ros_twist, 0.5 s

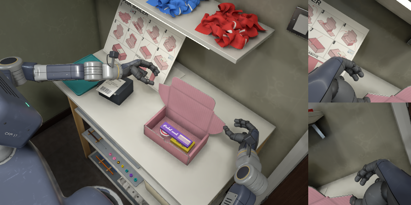R 624 -273 179, 34 86 -38, 93 -37 0, 32, tips 15 23 124, 24 70 126, 6 70 125, -10 40 67, -22 39 59. L 618 82 183, 37 -84 -39, -92 -40 0, 44, tips 15 -17 125, 24 -76 126, 6 -76 125, -10 -40 66, -22 -39 59. Base. Camera 14 -400 925, 52 40 -76, 65 -76 4

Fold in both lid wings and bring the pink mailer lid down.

right_twist: {linear: {x: 0.001, y: 0.018, z: -0.004}, angular: {x: 0.00, y: 0.00, z: 0.02}}
right_gripper: {position: 0.032}
right_thumb: {thumb_x: 0.000, thumb_y: 0.000, thumb_z: 0.000}
right_index: {index_x: 0.000, index_y: 0.000, index_z: 0.000}
right_middle: {middle_x: 0.000, middle_y: 0.000, middle_z: 0.000}
right_ring: {ring_x: 0.000, ring_y: 0.000, ring_z: 0.000}
right_little: {little_x: 0.000, little_y: 0.000, little_z: 0.000}
left_twist: {linear: {x: 0.003, y: -0.022, z: -0.008}, angular: {x: -0.03, y: -0.01, z: -0.02}}
left_gripper: {position: 0.044}
left_thumb: {thumb_x: 0.000, thumb_y: 0.000, thumb_z: 0.000}
left_index: {index_x: 0.000, index_y: 0.000, index_z: 0.000}
left_middle: {middle_x: 0.000, middle_y: 0.000, middle_z: 0.000}
left_ring: {ring_x: 0.000, ring_y: 0.000, ring_z: 0.000}
left_little: {little_x: 0.000, little_y: 0.000, little_z: 0.000}
cmd_vel: {linear: {x: 0.000, y: 0.000}, angular: {z: 0.000}}
